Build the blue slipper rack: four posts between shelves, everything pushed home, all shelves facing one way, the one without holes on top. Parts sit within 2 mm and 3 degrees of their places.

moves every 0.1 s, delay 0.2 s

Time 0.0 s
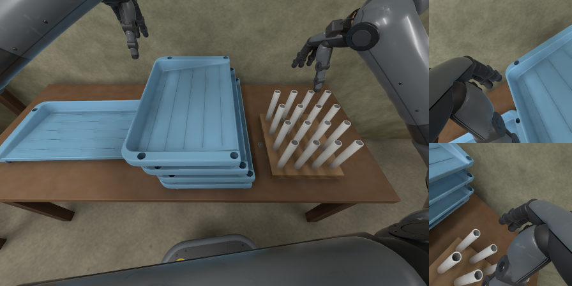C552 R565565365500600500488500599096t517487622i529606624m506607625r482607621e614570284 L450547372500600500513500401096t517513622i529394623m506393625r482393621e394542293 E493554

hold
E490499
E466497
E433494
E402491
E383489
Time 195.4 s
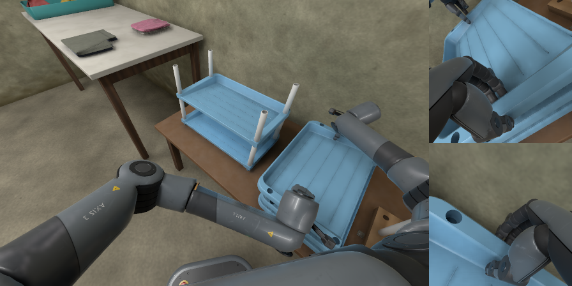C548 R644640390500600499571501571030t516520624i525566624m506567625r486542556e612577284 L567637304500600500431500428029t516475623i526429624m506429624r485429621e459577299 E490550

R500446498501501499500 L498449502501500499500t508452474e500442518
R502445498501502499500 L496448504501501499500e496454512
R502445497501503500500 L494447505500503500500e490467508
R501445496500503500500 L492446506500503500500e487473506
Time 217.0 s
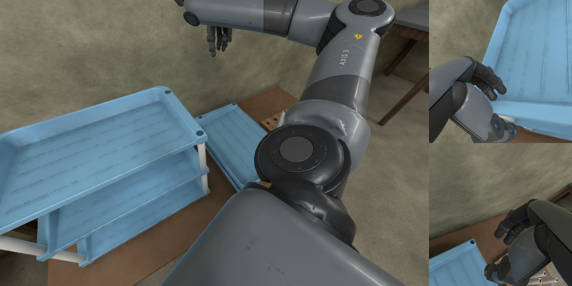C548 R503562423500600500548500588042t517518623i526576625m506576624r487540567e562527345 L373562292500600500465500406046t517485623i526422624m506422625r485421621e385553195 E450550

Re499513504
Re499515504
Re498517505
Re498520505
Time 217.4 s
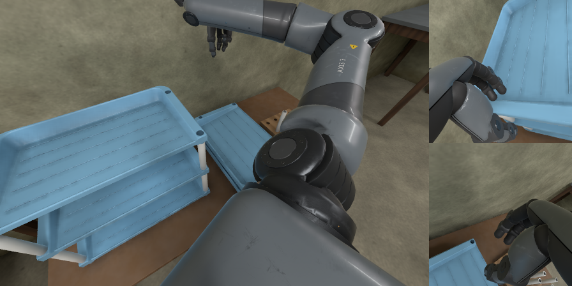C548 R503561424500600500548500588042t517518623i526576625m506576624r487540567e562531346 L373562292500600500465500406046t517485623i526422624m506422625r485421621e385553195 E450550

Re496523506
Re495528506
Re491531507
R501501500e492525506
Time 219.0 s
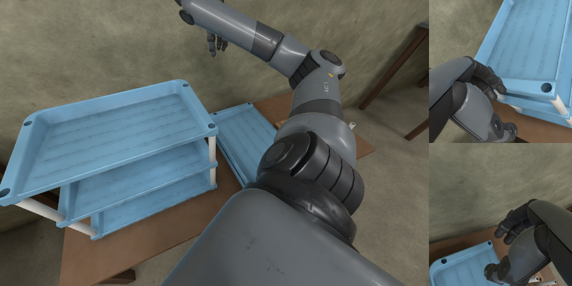C548 R503562423500600500548500588042t517518623i526576625m506576624r487540567e557548350 L373562292500600500465500406046t517485623i526422624m506422625r485421621e387553189 E450550

B468498575
B469498573
B472498569
B475498560
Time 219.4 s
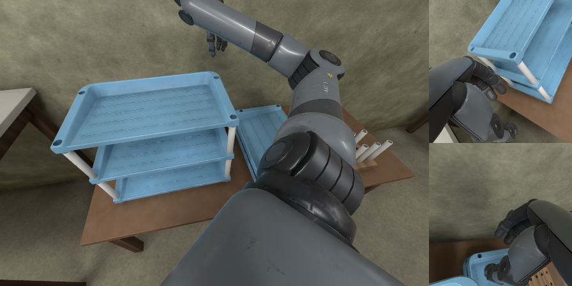C548 R502562424500600500548500588042t517518623i526576625m506576624r487540567e556548350 L373562292500600500465500406046t517485623i526422624m506422625r485421621e387553189 E450550

B479498549
R501501501 B484499536
L501500502 B489499523
R502501501 B495499510
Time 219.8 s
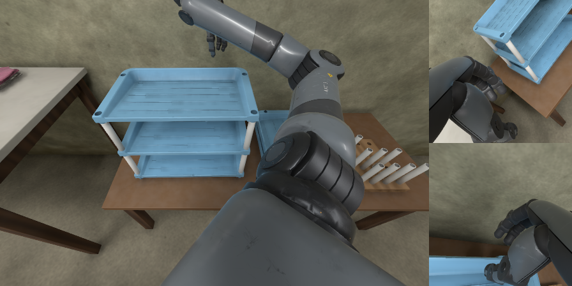C548 R502562424500600500548499588042t517518623i526576625m506576624r487540567e557548350 L373562292500600500465500406046t517485623i526422624m506422625r485421621e386553192 E450550

L500500503 B494499499
B485500490
B472500482
B460500474
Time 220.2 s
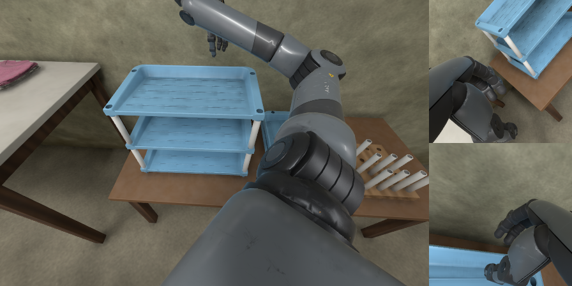C549 R503562423501600500548500588042t517518623i526576625m506576624r487540567e561548348 L374562292500600500465500406046t517485623i526422624m506422625r485421621e386553193 E450550

R505497498 B450501468
R504498499 L502499499 B443502463
L502500500500501500500 B438502460
B436502461
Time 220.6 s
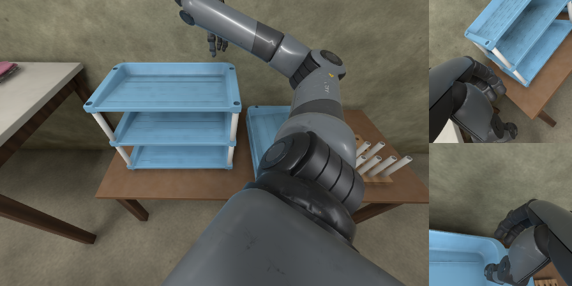C548 R503562424500600500548500588042t517518623i526576625m506576624r487540567e563548347 L373562292500600500465500406046t517485623i526422624m506422625r485421621e387553194 E450550

L500499499 B437502462
B441502464
B447502467
B456502473
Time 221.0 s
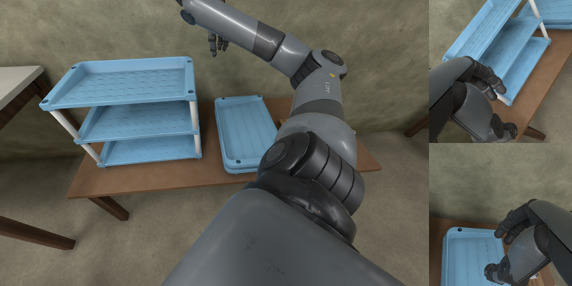C548 R503561424500600500548500588042t517518623i526576625m506576624r487540567e563548347 L373561293500600500465500406046t517485623i526422624m506422625r485421621e386553195 E450550

R498501501 B467501480
R497501501 L498501500 B479501489
hold
R496501501
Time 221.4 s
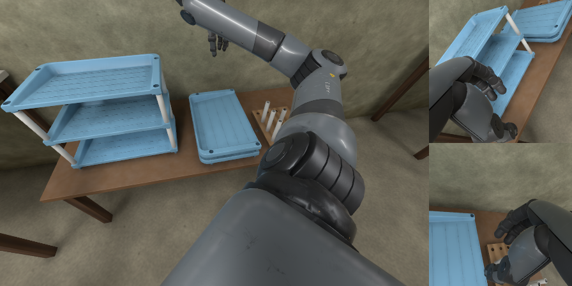C548 R503561424500600501548500588042t517518623i526576625m506576624r487540567e559548349 L373561293500600500465500406046t517485623i526422624m506422625r485421621e384553195 E450550

hold
hold
hold
hold
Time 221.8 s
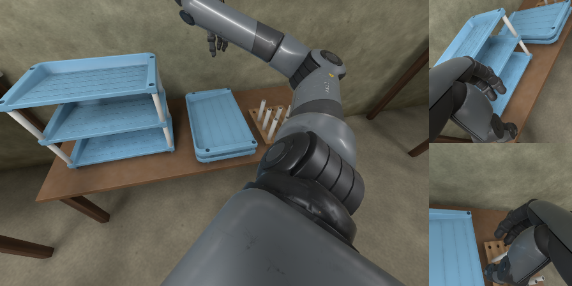C549 R503562423500600500548500588042t517518623i526576625m506576624r487540567e559548349 L374562292500600500465500406046t517485623i526422624m506422625r485421621e385553194 E450550

hold
L499501500
hold
hold
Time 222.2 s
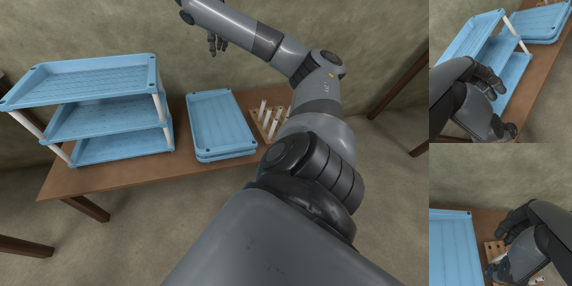C548 R503562424500600500548500588042t517518623i526576625m506576624r487540567e559548350 L374562292500600500465500406046t517485623i526422624m506422625r485421621e385553194 E450550

R515501501e514490493
R531502503500501500500e526485486
R543502503e529489483
R548502503
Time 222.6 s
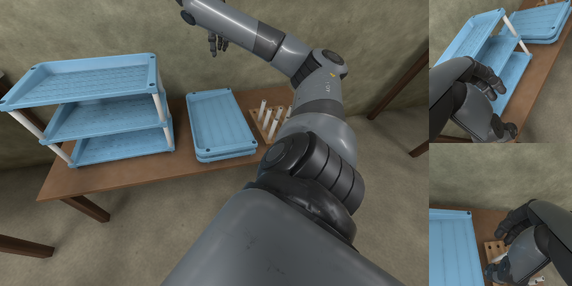C548 R507562424500600500548499588042t517518623i526576625m506576624r487540567e565544347 L374562292500600500465500406046t517485623i526422624m506422625r485421621e385553194 E450550

R551503504500501500500
R553505505e521521486
R554507505e518524486
R554508504500501499500e516522486
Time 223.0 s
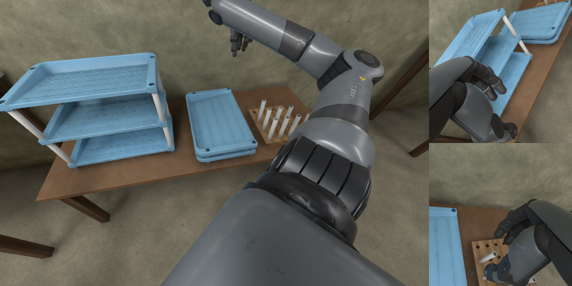C548 R527563426500600500549500587042t517518623i526576625m506576624r487540567e575549340 L373561292500600500465500406046t517485623i526422624m506422625r485421621e385553195 E450550

R553511503500502499500
R552513504
R550516504500502499500
R549518504
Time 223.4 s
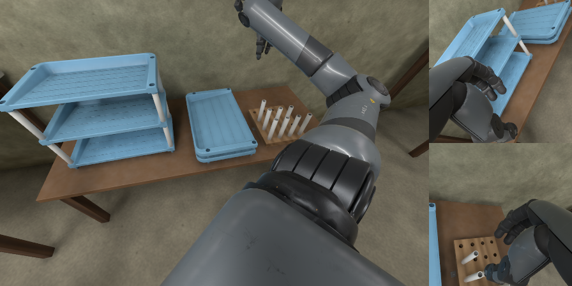C548 R550567427500600500550500587042t517518623i526576625m506576624r487540567e581559334 L373562292500600500465500406046t517485623i526422624m506422625r485421621e385553194 E450550

R548522504500501500500
R547525504500502500500
R544529503
R541533503
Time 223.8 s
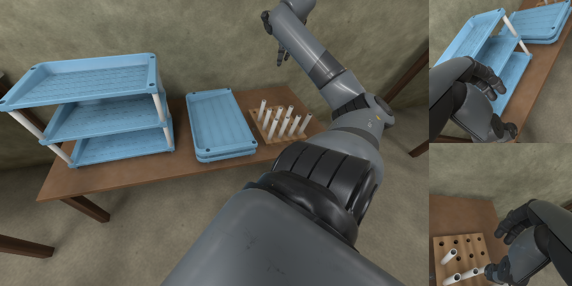C548 R572576429500600500552500586042t517518623i526576625m506576624r487540567e585565328 L373562292500600500465500406046t517485623i526422624m506422625r485421621e385553194 E450550

R537537503501502499500
R533540503
R527544502500502500500
R522548502
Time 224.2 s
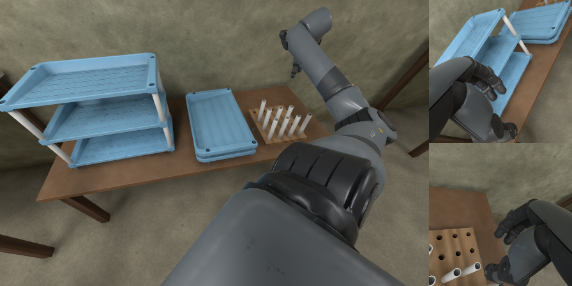C548 R589591431500600500554500584042t517518623i526576625m506576624r487540567e587571323 L373562292500600500465500406046t517485623i526422624m506422625r485421621e385553194 E450550

R516550501500501500500
R511550501501501500500
R505545500
R501537500
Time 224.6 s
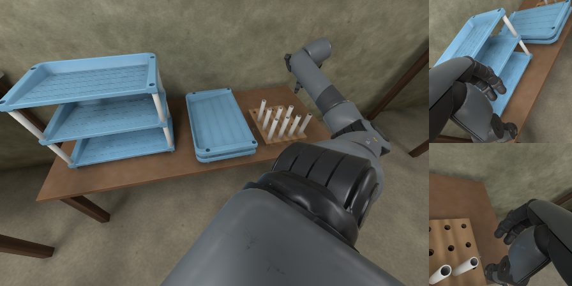C548 R598612431500600500555501583042t517518623i526576625m506576624r487540567e585578321 L373562292500600500465500406046t517485623i526422624m506422625r485421621e385553194 E450550

R500522500e498505499
hold
hold
hold
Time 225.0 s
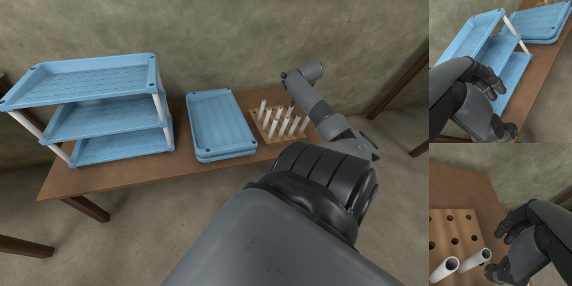C548 R599625432500600500555500583042t517518623i526576625m506576624r487540567e584581320 L373562292500600500465500406046t517485623i526422624m506422625r485421621e385553194 E450550

hold
hold
Re496505501
Re487516503
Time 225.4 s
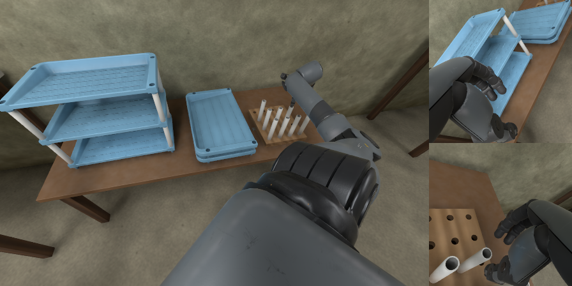C548 R599625432500600500556500583042t517518623i526576625m506576624r487540567e584581320 L373562292500600500465500406046t517485623i526422624m506422625r485421621e385553194 E450550

R500500500e478524505
Re473525507
Re471522509
Re470519510
